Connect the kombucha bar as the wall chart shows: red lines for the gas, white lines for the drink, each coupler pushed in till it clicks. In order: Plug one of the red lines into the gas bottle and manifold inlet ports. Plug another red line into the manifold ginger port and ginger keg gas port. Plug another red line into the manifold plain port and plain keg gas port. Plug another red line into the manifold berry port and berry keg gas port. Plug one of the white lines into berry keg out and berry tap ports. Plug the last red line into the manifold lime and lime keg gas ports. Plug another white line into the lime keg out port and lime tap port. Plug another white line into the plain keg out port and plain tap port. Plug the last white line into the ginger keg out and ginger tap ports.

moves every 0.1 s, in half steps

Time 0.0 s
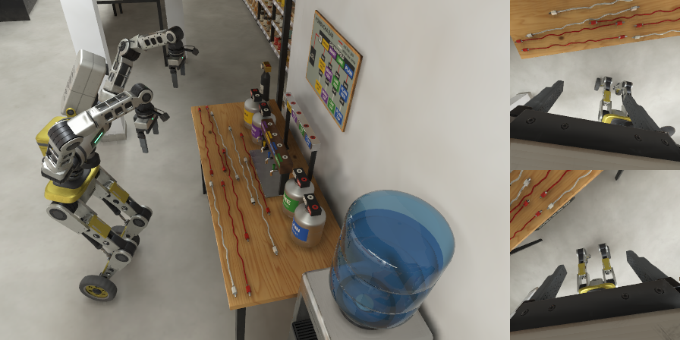C541 R402723549500600500485500401110e348683504 L417711651500600500486500401110e357687678

hold
R500496500 L500496500
R500484500e500484500 L500484500e500484500
R500470500e500466500 L500470500e500468502
R500456500e500458500 L500456500e500458500
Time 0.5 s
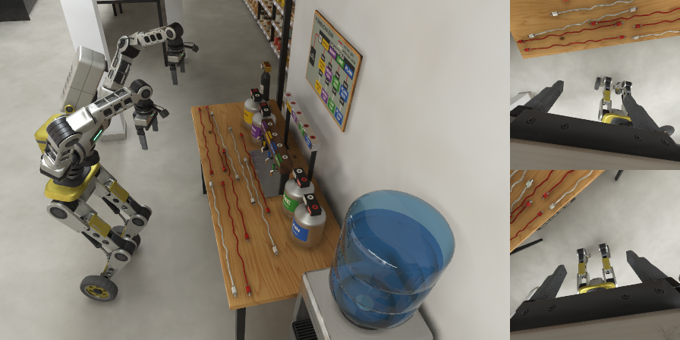C541 R402718549500600500486500401110e348679504 L417706651500600500486500401110e357683677

R500448500e501458502 L500448500e501456494
R500450500e500458502 L500450500e501456494
R500458500e500458500 L500458500e500458500
R500460500e500458500 L500460500e500458500
R500460500e500460500 L500458500e500458500
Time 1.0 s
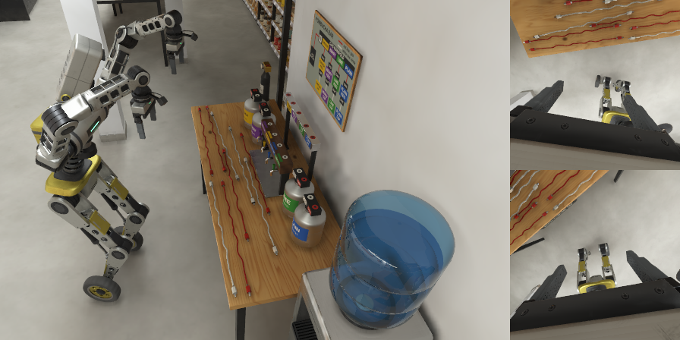C541 R402705549500600500486500401110e348667504 L417693651500600500486500401110e358671677

R500460500e500460500 L500460500e500460500
R500462500e500460500 L500462500e500460500
R500462500e500460500 L500462500e500460502
R500470500e501460496 L500470500e499462506
R500484500e501472496 L500484500e498474508
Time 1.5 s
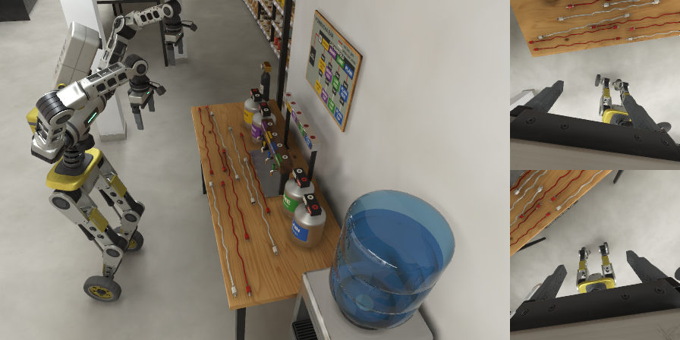C541 R402696549500600500486500401110e348656504 L417684651500600500486500401110e357660677

hold
hold
hold
hold
hold
R500500502
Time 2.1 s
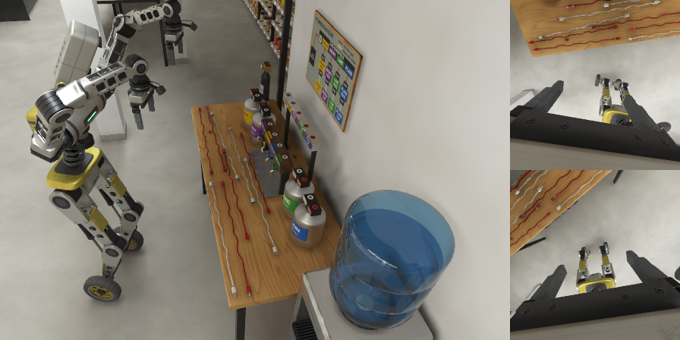C541 R402696549500600500485500401110e348655504 L417683651500600500486500401110e357659678

R501504506502500500500
R503510513506502501500
R507518522508502502500
R509524531512504501500
R509530541516506502500
